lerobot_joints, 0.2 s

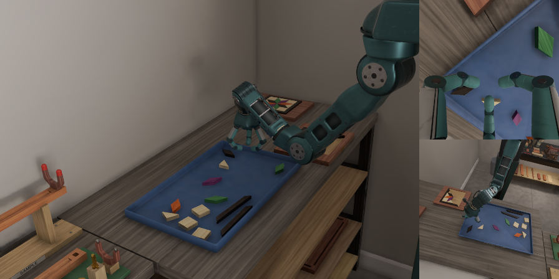R joints 12 32 89 -31 -94 -135, 555 -154 54, 1 0 -100, -40 91 0, 37, tips 0 -27 136, 23 13 136, -23 13 136. Torso joints 664. Base. Camera -191 1090 791, 53 -73 -43, -82 -57 -5
{"j1.pos": 11.5, "j2.pos": 32.1, "j3.pos": 89.4, "j4.pos": -31.4, "j5.pos": -94.3, "j6.pos": -135.3, "grip.pos": 25, "thumb_x.pos": 0.0, "thumb_y.pos": -26.9, "thumb_z.pos": 135.9, "index_x.pos": 22.9, "index_y.pos": 13.2, "index_z.pos": 136.0, "middle_x.pos": -23.0, "middle_y.pos": 13.3, "middle_z.pos": 136.2, "t1.pos": 663.7, "forward.pos": 0.0, "left.pos": 0.0, "turn_left.pos": 0.0}

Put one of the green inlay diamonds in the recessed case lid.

{"j1.pos": 3.8, "j2.pos": 31.0, "j3.pos": 91.4, "j4.pos": -33.0, "j5.pos": -97.2, "j6.pos": -131.9, "grip.pos": 25, "thumb_x.pos": 0.0, "thumb_y.pos": -26.1, "thumb_z.pos": 135.9, "index_x.pos": 22.8, "index_y.pos": 13.0, "index_z.pos": 136.0, "middle_x.pos": -23.0, "middle_y.pos": 13.6, "middle_z.pos": 136.2, "t1.pos": 663.7, "forward.pos": 0.0, "left.pos": 0.0, "turn_left.pos": 0.0}
